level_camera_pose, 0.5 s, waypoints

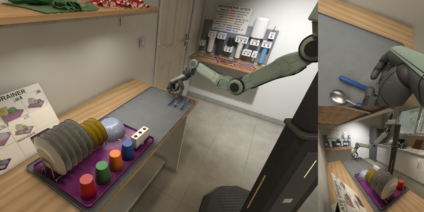R 175 672 1277, -2 92 -39, -85 19 49, 9, tips 22 37 129, 24 76 131, 8 52 89, -13 49 79. Base. Camera 726, 5 52 85, 100 -9 0
R544668569498592461415519549009t500500500i500500500m500500500r500500500 B500500500

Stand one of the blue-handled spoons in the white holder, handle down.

R543680567498592462415518549008i499500500r500499500
